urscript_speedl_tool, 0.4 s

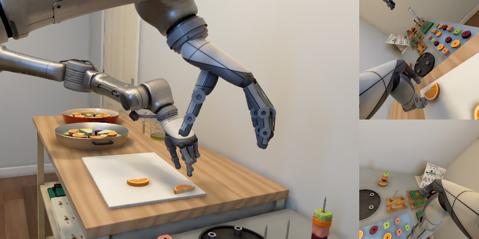R 77 113 505, 0 100 0, 96 0 -27, 104, tips 9 -10 133, 25 112 135, 7 113 135, -11 113 131. L 30 307 879, 21 97 15, -58 0 81, 25, tips 14 -22 134, 17 -80 136, 7 -47 80, -11 -44 71. Base. Camera 385, 1 19 98, 100 -7 0

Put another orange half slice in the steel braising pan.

speedl(in_tool([0.000, 0.000, 0.000, 0.00, 0.00, 0.00]), a=5) # right
rq_move(0) # right
set_thumb([0.000, 0.000, 0.000]) # right
set_index([0.000, 0.000, 0.000]) # right
set_middle([0.000, 0.000, 0.000]) # right
set_ring([0.000, 0.000, 0.000]) # right
speedl(in_tool([0.016, 0.004, 0.066, 0.00, 0.00, 0.00]), a=5) # left
rq_move(194) # left
set_thumb([0.000, 0.000, 0.000]) # left
set_index([0.000, 0.000, 0.000]) # left
set_middle([0.000, 0.000, 0.000]) # left
set_ring([0.000, 0.000, 0.000]) # left
set_base([0.000, 0.000, 0.000])
